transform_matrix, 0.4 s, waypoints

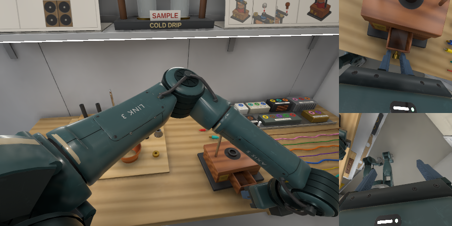R 290 -299 1080, 0 0 -100, 0 -100 0, 110. L 437 -4 800, 31 34 -88, 73 -69 -1, 26. Base. Head 35 35. Camera 102 50 1258, 67 46 -58, 57 -82 0
right matrix: 1.000 -0.002 0.001 0.290 -0.002 -1.000 0.000 -0.299 0.001 0.000 -1.000 1.080; gripper: 0.110
left matrix: 0.611 0.728 0.313 0.437 0.641 -0.686 0.345 -0.004 0.466 -0.010 -0.885 0.800; gripper: 0.026
base: 0.000 0.000 0.000
head: 0.604 0.618

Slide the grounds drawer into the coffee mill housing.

left matrix: 0.610 0.727 0.313 0.473 0.641 -0.686 0.345 0.033 0.466 -0.010 -0.885 0.802
head: 0.603 0.618
